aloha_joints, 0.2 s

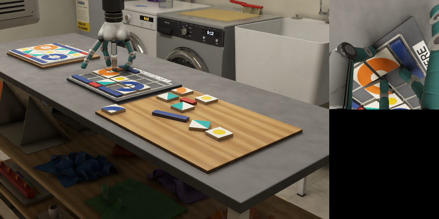R joints -12 69 67 1 43 119, 700 138 38, 0 1 -100, -30 -95 -1, 59, tips 0 -37 147, 102 -33 138, 21 30 147, -23 32 147, -102 -33 138. Torso joints 868. Base. Camera -452 -782 436, 79 49 -36, 53 -85 1
[-0.209, 1.201, 1.177, 0.009, 0.755, 2.076, 0.37, 0.000, -0.037, 0.147, 0.102, -0.033, 0.138, 0.021, 0.030, 0.147, -0.023, 0.032, 0.147, -0.102, -0.033, 0.138, 0.868, 0.000, 0.000, 0.000]

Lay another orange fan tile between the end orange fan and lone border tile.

[-0.193, 1.162, 1.219, 0.010, 0.753, 2.060, 0.39, 0.000, -0.037, 0.147, 0.102, -0.033, 0.138, 0.022, 0.031, 0.147, -0.025, 0.033, 0.147, -0.102, -0.033, 0.138, 0.868, 0.000, 0.000, 0.000]
